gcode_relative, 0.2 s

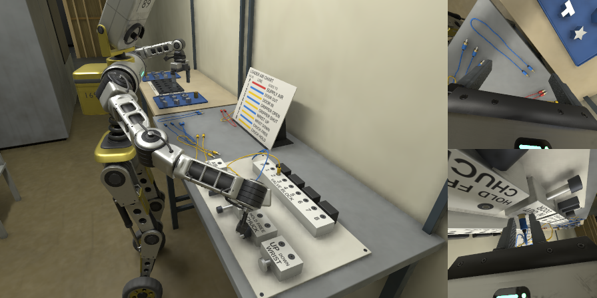R 454 -482 947, 17 72 -67, -97 23 1, 26. L 261 440 1067, 0 0 -100, 64 77 0, 110. Base. Camera 281 -1122 1491, 13 86 -49, 99 -14 0

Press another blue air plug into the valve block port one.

G4 P0
